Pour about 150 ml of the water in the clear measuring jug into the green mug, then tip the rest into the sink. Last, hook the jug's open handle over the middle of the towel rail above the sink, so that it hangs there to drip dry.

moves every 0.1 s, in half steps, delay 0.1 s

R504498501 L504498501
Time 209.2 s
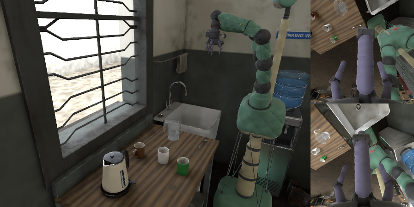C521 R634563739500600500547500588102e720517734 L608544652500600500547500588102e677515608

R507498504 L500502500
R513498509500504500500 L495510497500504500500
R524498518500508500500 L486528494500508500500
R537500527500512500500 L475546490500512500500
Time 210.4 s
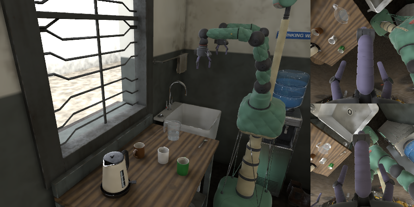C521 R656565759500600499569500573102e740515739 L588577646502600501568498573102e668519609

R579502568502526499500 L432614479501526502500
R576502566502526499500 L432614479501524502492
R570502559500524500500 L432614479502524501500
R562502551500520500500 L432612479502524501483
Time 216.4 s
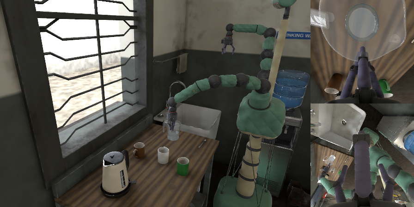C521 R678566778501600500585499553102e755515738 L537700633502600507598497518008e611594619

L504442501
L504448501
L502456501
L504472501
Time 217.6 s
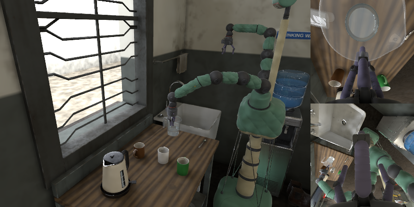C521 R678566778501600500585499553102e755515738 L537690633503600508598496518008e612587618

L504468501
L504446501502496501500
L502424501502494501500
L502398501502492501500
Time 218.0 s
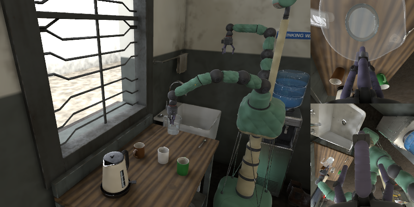C521 R678566778501600500585499553102e755515738 L537685633502600508598496519008e613584617

L502378501502492501500
L504364501503492503500
L504358501503492503500
L504356501503490503500
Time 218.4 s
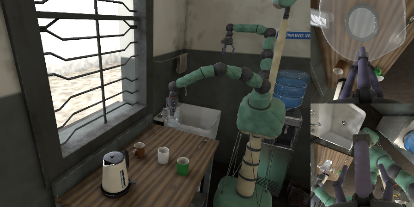C521 R678566778501600500585499553102e755515738 L537666633500600508597498523008e617572616

L502356499503490503500
L503366495505488503500
L506378484505484505500
L510402468505480505500
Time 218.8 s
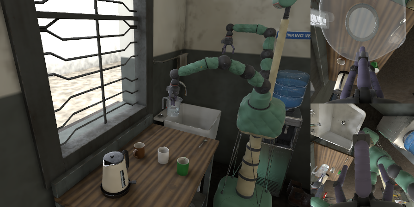C521 R678566778501600500585499553102e755515738 L537643633498600509596499529008e622559615

L511422451504474507500
L515448434505468509500
L517468419503464512500
L521484409503462512500
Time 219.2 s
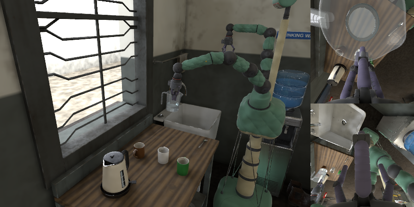C521 R678566778501600500585499553102e755515738 L539631624491599510590503544008e628551611

L521490403503460512500
L523494402503458512500
L520494401503458512500
L522494400501458512500
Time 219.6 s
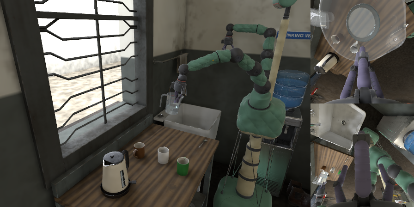C521 R678566778501600500585499553102e755515738 L542630607482598508576509565008e636545603

L522494400499458513500
L522492400499458513500
L523494402499458511500
L522498400497460511500
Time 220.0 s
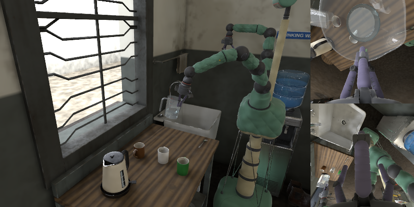C521 R678566778501600500585499553102e755515738 L545631590474597502556514582008e642541597

L520504401495460514500
L521518403495460514500
L522530407495460514500
L523548409494462514500
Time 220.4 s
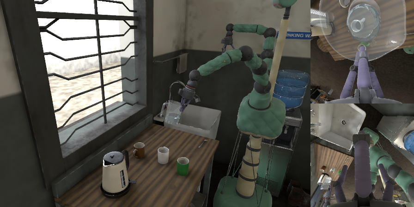C521 R678566778501600500585499553102e755515738 L548634572468594491533520592008e646540592

L521560409492462515500
L521572411490464515500
L519578412490464515500
L520582414488464516500
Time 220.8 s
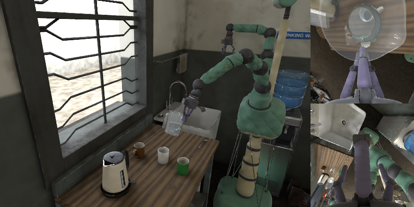C521 R678566778501600500585499553102e755515738 L551645556465591478509527596008e646544588

L522582413487464514500e477556475
L522582413485464514500e477562477
L522582413485464512500e476574480
L520582414485464512500e476584482
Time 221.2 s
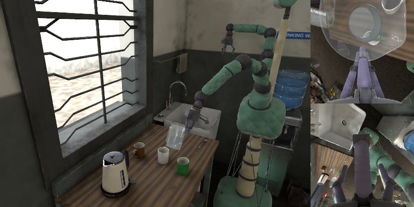C521 R678566778501600500585499553102e755515738 L554661541465586463486534593008e642553584

L520582414484466511500e477596484
L519580420482468511500e477596485
L520578430482472511500
L516572446480478512500
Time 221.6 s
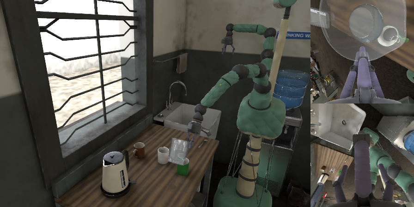C521 R678566778501600500585499553102e755515738 L557676526470580448465541584008e638568581

L514564461480484510500
L508552477480490510500
L506540490483494507500
L504526499487498506500
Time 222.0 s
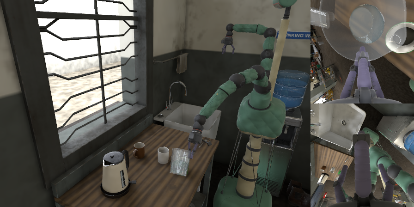C521 R678566778501600500585499553102e755515738 L558688519471573437455548576008e636583581

L502514501491500505500
hold
hold
L502492501497500503500
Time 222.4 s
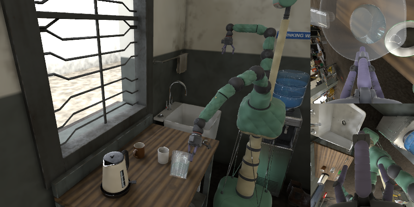C521 R678566778501600500585499553102e755515738 L559692519471570434455550574008e636589582

hold
hold
L501496496486500510500
L500498492475500515500
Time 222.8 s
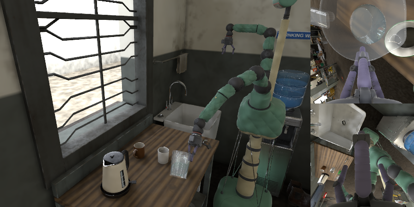C521 R678566778501600500585499553102e755515738 L559692519471569434455551573008e636589582

L502502493469500517500
L503500497471500514500
L504498501472500512500
L504498505476500511500
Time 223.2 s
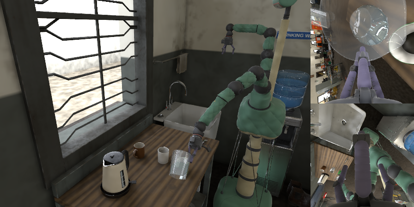C521 R678566778501600500585499553102e755515738 L558693517466555423450558564008e637596585

L504496507480500510500
L504494505484500509500
L505494505489500505500
L505494503491500505500
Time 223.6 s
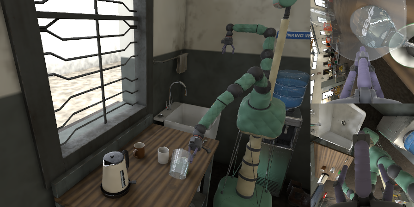C521 R678566778501600500585499553102e755515738 L558694518464544418447563557008e637602587

hold
L502492501495500504500
hold
L503494503495500504500
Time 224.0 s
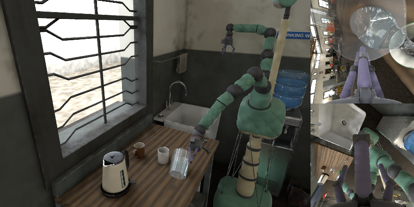C521 R678566778501600500585499553102e755515738 L559694518464542417447564555008e638603588

hold
L505494503
L504492501497500503500
L504492501495500504500
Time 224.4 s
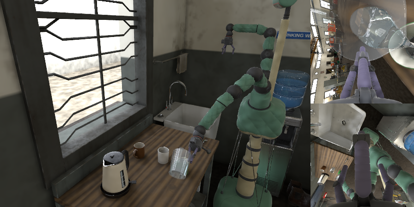C521 R678566778501600500585499553102e755515738 L559694519463540416447565554008e637604588

hold
L503494503
L503492503497500503500
hold
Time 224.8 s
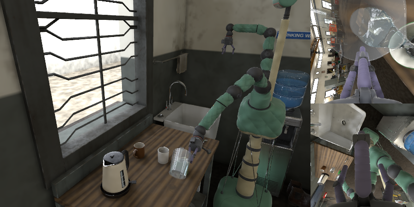C521 R678566778501600500585499553102e755515738 L559694519463539416447566553008e638605588

L502494501495500505500
L502494501
L503494503495500504500
L505494503
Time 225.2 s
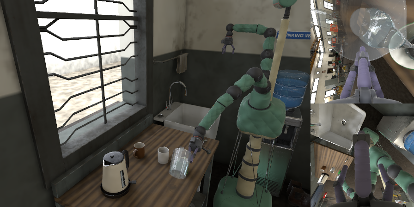C521 R678566778501600500585499553102e755515738 L559694519463537415446566552008e638606588

L503494503495500504500
hold
L502492501495500504500
hold
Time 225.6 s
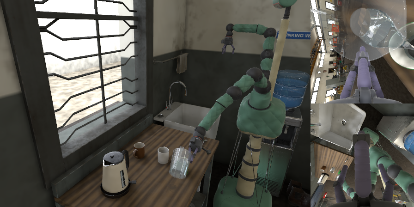C521 R678566778501600500585499553102e755515738 L559694519463535414446566551008e638607589

L503492503
L505492503497500503500
L505492503495500504500
hold
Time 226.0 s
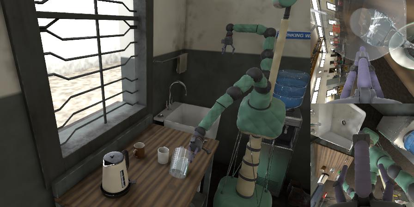C521 R678566778501600500585499553102e755515738 L559693519463534414445567550008e638607589

L503494503495500504500
hold
L502494499506500500500
L500496494517500495500
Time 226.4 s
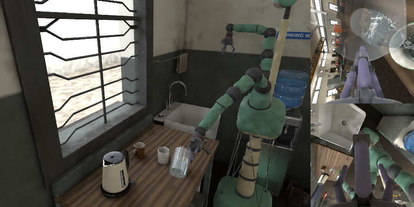C521 R678566778501600500585499553102e755515738 L559693520462532413445568549008e638608589

L499494488529500492500
L499494488537500490500
L499488488540500489500
L499484490542500488500
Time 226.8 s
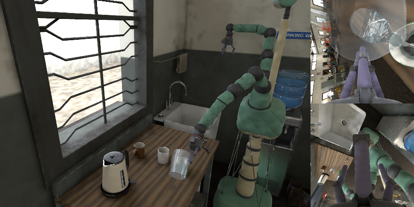C521 R678566778501600500585499553102e755515738 L558694518465550421449561561008e637601587

L500480492539500491500
L498480494533500493500
L499484498520500497500
hold
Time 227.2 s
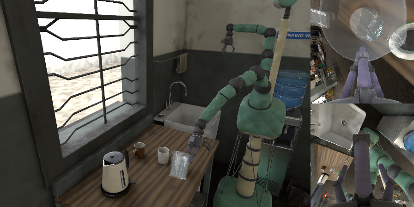C521 R678566778501600500585499553102e755515738 L558692516469569435453549574008e636590581

hold
hold
hold
hold
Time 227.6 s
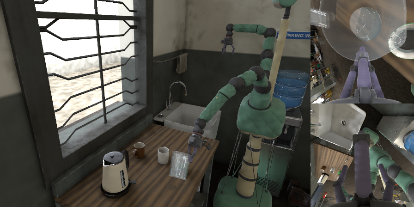C521 R678566778501600500585499553102e755515738 L558692516470571436454547575008e636589580

hold
hold
hold
hold
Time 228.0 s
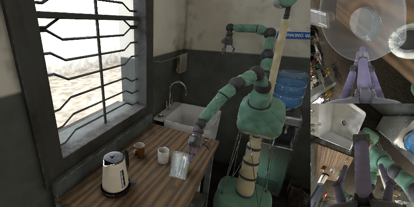C521 R678566778501600500585499553102e755515738 L558691516470571436454547575008e636589580

hold
hold
L503486503500500500500
L504476507502500499500
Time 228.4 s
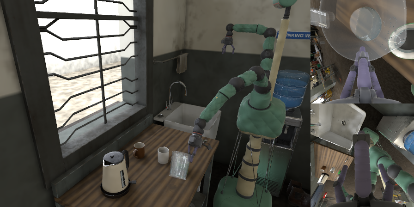C521 R678566778501600500585499553102e755515738 L558691516470571436454548575008e636589580

L504458515504502499500
L506442523508502498500
L507422531512504497500
L506410538513504496500
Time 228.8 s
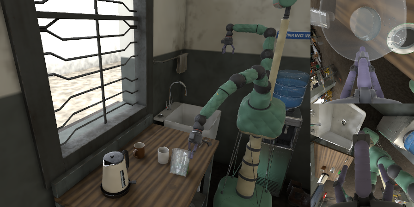C521 R678566778501600500585499553102e755515738 L558685519471574439456546577008e637583580

L507406550516506498500
L509412562515510496500
L513426577517514495500
L513442592517518493500
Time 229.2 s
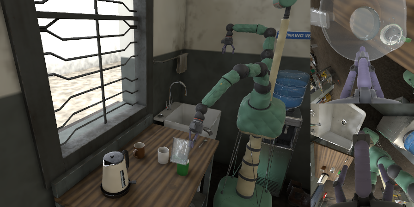C521 R678566778501600500585499553102e755515738 L559671527471580448461540583008e640567582

L516460610515522494500
L515476622515524494500
L518488634515528494500
L519492638514530492500
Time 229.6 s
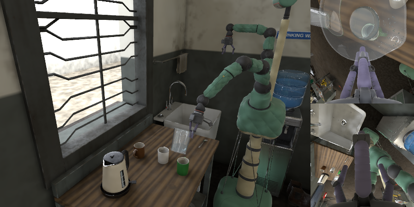C521 R678566778501600500585499553102e755515738 L562665546469586460474533591008e644555586

L520494640514530492500
L520496640514530492500
L520496642514530492500
L520496642514530490500
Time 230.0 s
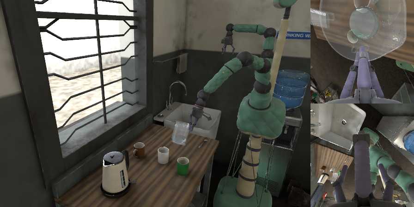C521 R678566778501600500585499553102e755515738 L564665569468591473492526596008e646549591

L520494642512528490500
L520496640510528491500
L522498639509526493500
L522502639507526494500
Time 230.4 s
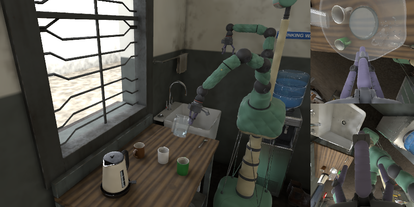C521 R678566778501600500585499553102e755515738 L567665593471594484510520598008e647545597

L522504639505522496500
L520504640504520499500
L519504638502518499500
R504498501 L521506637502518499500e479506553
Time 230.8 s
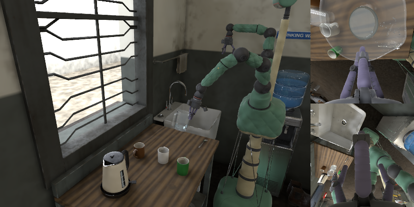C521 R678566778501600500585499553102e755515738 L570666617472595490523517596008e645544604

L521506635502518501500
L521506635502518501500
L519504636502518501500
L518504634501518502500
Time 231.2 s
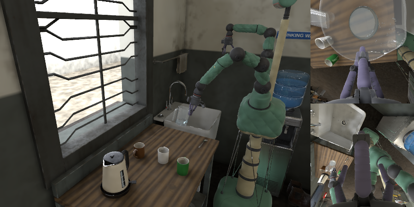C521 R678566778501600500585499553102e755515738 L573668640471596493533517593008e643545613

L520508633499518504500
L520508632498516509500
L519510630497512513500
L516510626497510518500
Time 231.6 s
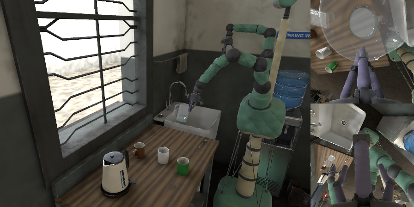C521 R678566778501600500585499553102e755515738 L576670664469595495542519589008e641548625

L515512622494508524500
L515512620493506527500
L515514620492506531500
L515514620492506531500
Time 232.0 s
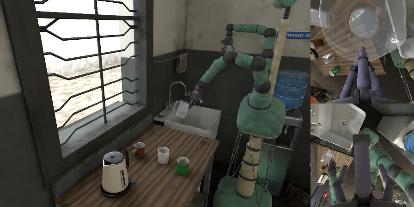C521 R678566778501600500585499553102e755515738 L578673685456589492542529586008e642554640

L514514619493506533500
L514514619492504531500
L514514619493504533500
L514514619491504534500
